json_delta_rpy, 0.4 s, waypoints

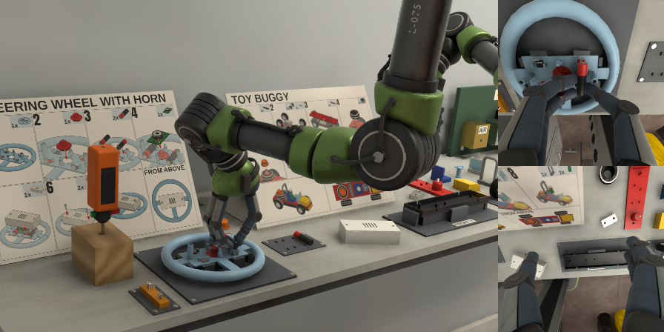R 618 -139 193, 14 5 -99, 30 -95 0, 126, tips 0 -75 146, 12 74 147, -12 74 147. L 382 365 49, 0 0 -100, 20 -98 0, 9, tips 0 13 145, 12 -13 146, -12 -12 146. Base. Camera -691 721 524, 90 -32 -28, -31 -95 7

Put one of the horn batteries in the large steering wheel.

{"right": {"position": {"x": 0.0, "y": 0.0, "z": -0.1}, "rotation": {"roll": 0.1, "pitch": 0.0, "yaw": 0.0}}, "left": {"position": {"x": -0.2, "y": 0.5, "z": -8.9}, "grip": 0.00, "thumb": {"thumb_x": 0.0, "thumb_y": -7.7, "thumb_z": -3.0}, "index": {"index_x": 0.0, "index_y": 6.7, "index_z": -2.7}, "middle": {"middle_x": 0.0, "middle_y": 5.7, "middle_z": -2.2}}, "base": {"forward": -0.2, "left": 0.1, "turn_left": 0.0}}
